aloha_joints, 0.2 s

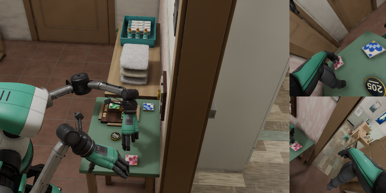R joints 153 57 -79 96 -87 103 -140, 535 -253 285, 0 0 -100, 100 0 0, 96, tips 15 -12 123, 21 106 124, 4 106 125, -13 107 122, -28 104 102. L joints 116 36 -74 80 116 -80 -50, 607 59 63, 6 -3 -100, 10 99 -3, 69, tips 15 -5 125, 24 -88 126, 6 -88 125, -10 -40 66, -22 -39 60. Torso joints 60. Base. Camera 590 -869 1138, 7 75 -65, 100 -6 3
[2.026, 0.622, -1.294, 1.404, 2.029, -1.388, -0.876, 0.71, 0.015, -0.005, 0.125, 0.024, -0.088, 0.126, 0.006, -0.088, 0.125, -0.010, -0.040, 0.066, -0.022, -0.039, 0.060, 2.674, 0.996, -1.381, 1.684, -1.524, 1.790, -2.447, 1.00, 0.015, -0.012, 0.123, 0.021, 0.106, 0.124, 0.004, 0.106, 0.125, -0.013, 0.107, 0.122, -0.028, 0.104, 0.102, 0.060, 0.000, 0.000, 0.000]

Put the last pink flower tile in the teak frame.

[2.017, 0.473, -1.318, 1.275, 2.007, -1.374, -0.860, 0.72, 0.015, -0.005, 0.125, 0.024, -0.088, 0.126, 0.006, -0.089, 0.125, -0.010, -0.040, 0.066, -0.021, -0.039, 0.060, 2.671, 0.998, -1.382, 1.687, -1.524, 1.787, -2.445, 1.00, 0.015, -0.012, 0.123, 0.021, 0.106, 0.124, 0.004, 0.106, 0.125, -0.013, 0.107, 0.122, -0.028, 0.104, 0.102, 0.060, 0.000, 0.000, 0.000]
